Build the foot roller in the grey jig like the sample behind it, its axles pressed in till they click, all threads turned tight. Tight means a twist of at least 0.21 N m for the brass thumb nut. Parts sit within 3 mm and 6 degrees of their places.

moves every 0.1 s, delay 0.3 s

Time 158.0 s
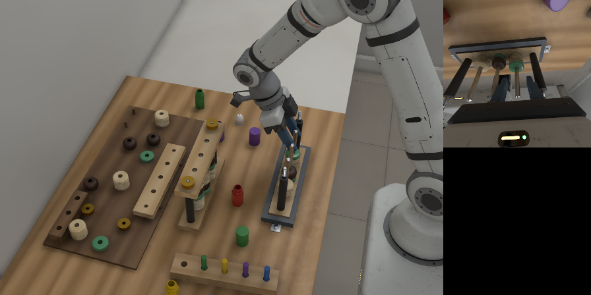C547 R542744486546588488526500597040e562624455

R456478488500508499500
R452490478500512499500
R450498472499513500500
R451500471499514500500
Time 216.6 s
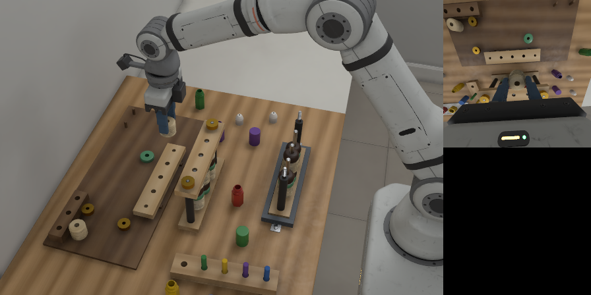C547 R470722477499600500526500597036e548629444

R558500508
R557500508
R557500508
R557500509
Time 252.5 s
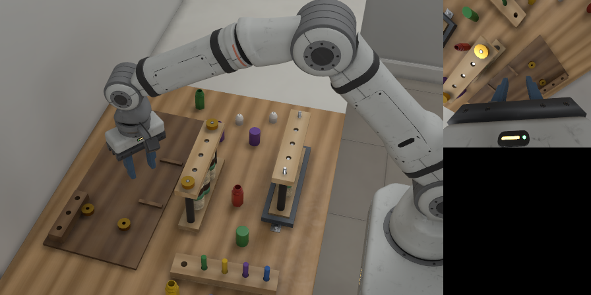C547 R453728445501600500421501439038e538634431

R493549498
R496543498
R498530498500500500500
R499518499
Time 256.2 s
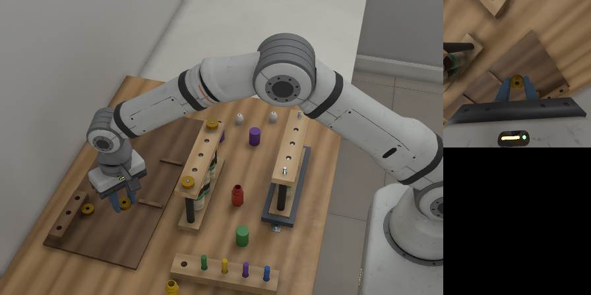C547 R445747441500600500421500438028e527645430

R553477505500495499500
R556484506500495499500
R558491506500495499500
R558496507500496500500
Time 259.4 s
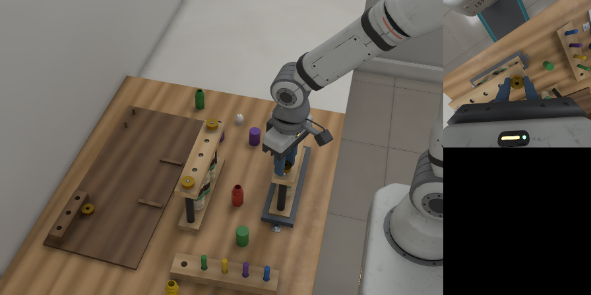C547 R532732452500600500436500423028e593608426

hold
R500503500
R500505500500504500500
R500504500500523500500
R500501500500544500500
R500501500500555500500
R499501500500557500500
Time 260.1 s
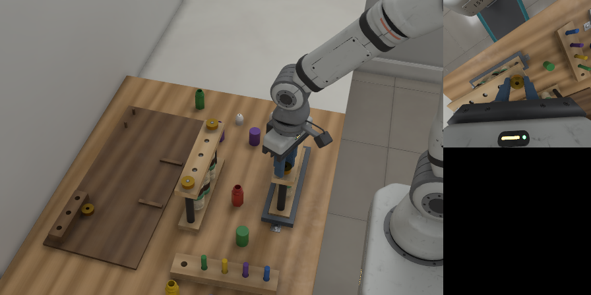C547 R532733452500600500434500425028e592608426

R499501500501557500500
R499501499501557499500
R499501499500557500500
R499501499500557500500
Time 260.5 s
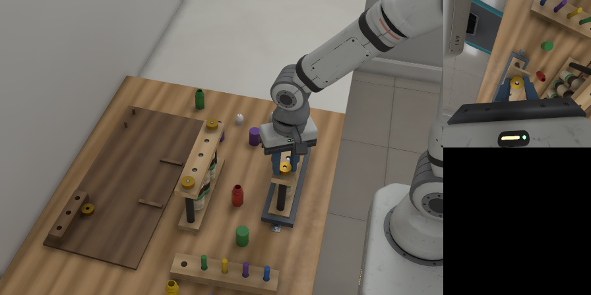C547 R532733452500600500401500485028e592608426

R499501499500557500500
R499501500500557500500
R499501500500557500500
R499501500500557500500
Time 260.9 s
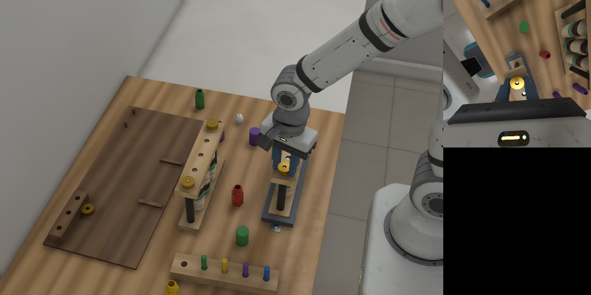C547 R532733452500600500422500563028e592608426

R499501500500557500500
R499501500500557500500
R499501500500557500500
R499501501500557500500
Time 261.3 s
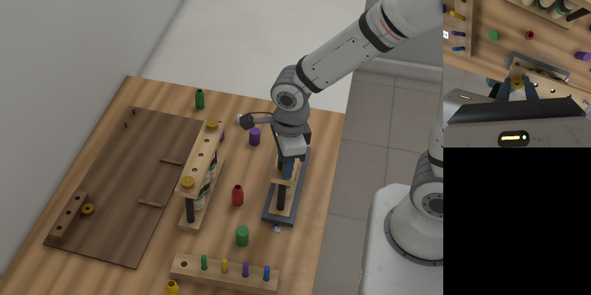C547 R532733452500600500493500600028e592608426

R500501501500557500500
R500500501500557500500
R500500501500557500500
R500500501500557500500
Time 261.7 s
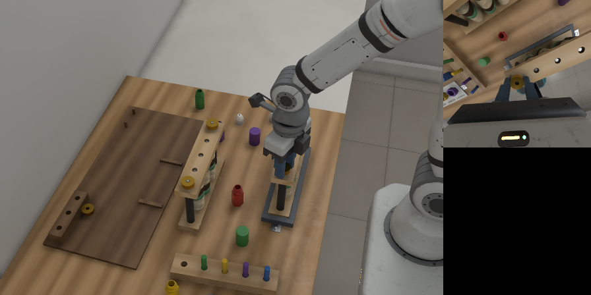C547 R532733452500600500568500573028e592608426

R500500501500557500500
R500500502500557500500
R500500502500557500500
R500500501500557499500
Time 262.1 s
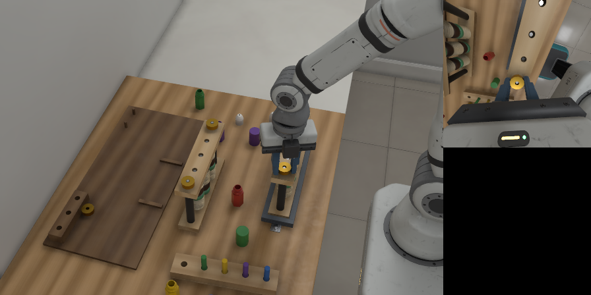C547 R532733452500600500600500500028e592608426

R500500501500557499500
R500500501500557500500
R501500501500557500500
R500500501500553499510
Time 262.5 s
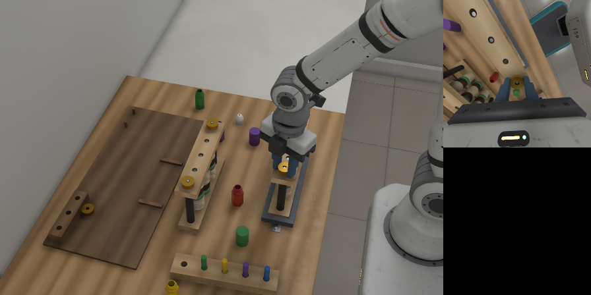C547 R532734452500600500568500427028e592608426

R500500501500534499508
R500500500500514500500
hold
R501500500500499500500
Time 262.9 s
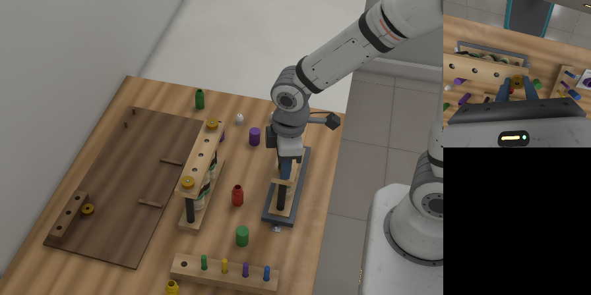C547 R532734452500600500495500400028e592608426

R501501500499492500500
R501503500499482500500
R501502500500467500500
R500501500500454500500
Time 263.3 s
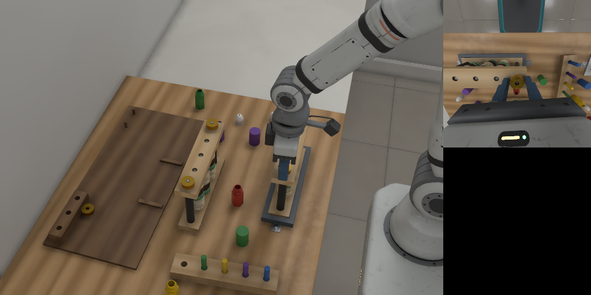C547 R532734452500600500483500401036e592608426

R500500500500447500500
R500500500500446500500
R500499500500446501500
R500499499499446501500
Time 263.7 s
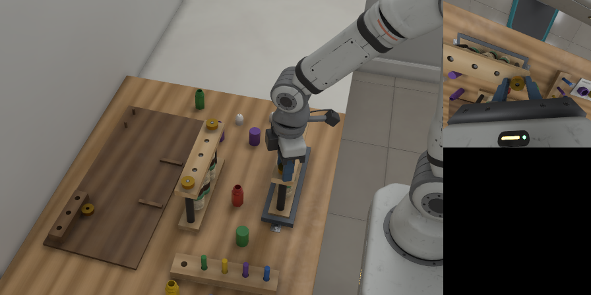C547 R532734452500600500526500403036e591608426

R500500500500446500500
R500500500500445500500
R500500500500445500500
R500500500499446500500
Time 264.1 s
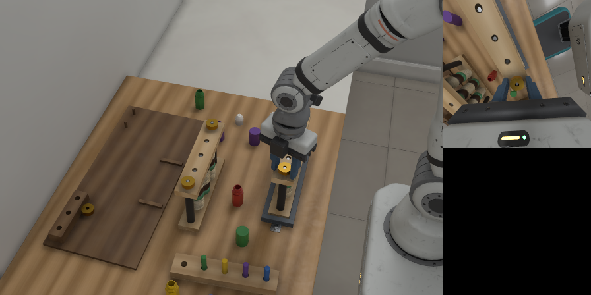C547 R532734452500600500586500450036e591608426

R500500500500446500500
R500500500500446500500
R500500500500446501500
R500500500499446500500
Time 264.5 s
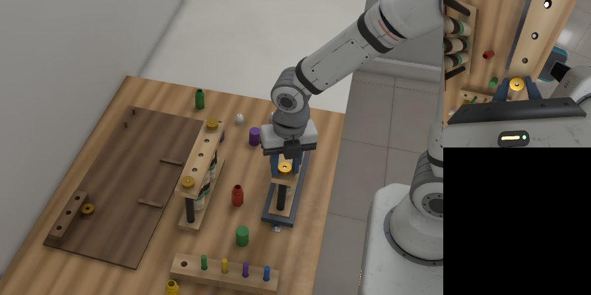C547 R532734452500600500597500526036e591608426

R500500500500446500500
R500499500500445500500
R500499500500445500500
R500500500500446500500
